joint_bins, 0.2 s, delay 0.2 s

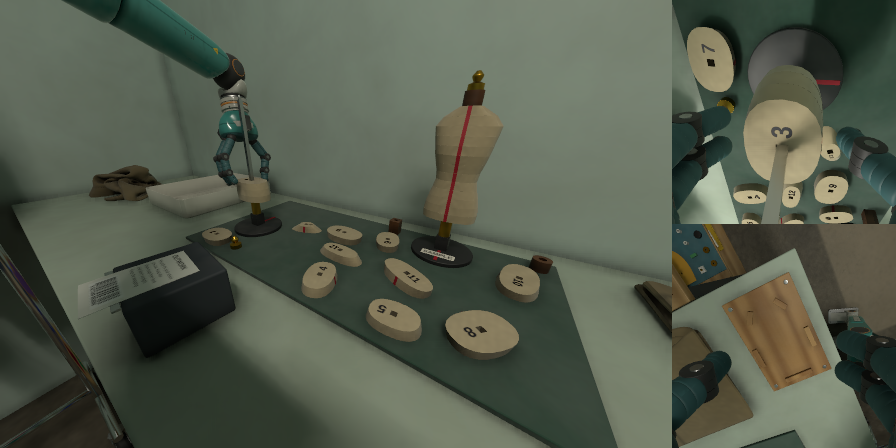R joints 109 105 -83 114 -69 95 38, 364 -398 1091, 0 0 -100, -100 8 0, 72, tips 0 -46 146, 12 44 146, -12 44 146. L joints 75 103 -91 65 -51 80 -15, 339 638 939, -4 -25 -97, 97 24 -10, 73, tips 0 46 146, 12 -44 147, -12 -44 147. Torso joints 470. Base. Head 52 24. Camera 165 72 1056, 57 72 -40, 78 -62 0

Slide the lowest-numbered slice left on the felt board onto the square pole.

128 128 128 128 128 128 128 147 128 128 128 128 128 128 128 128 128 134 119 134 99 122 149 116 133 128 124 128 128 132 128 128 132 128 128 128 128 128 128 128
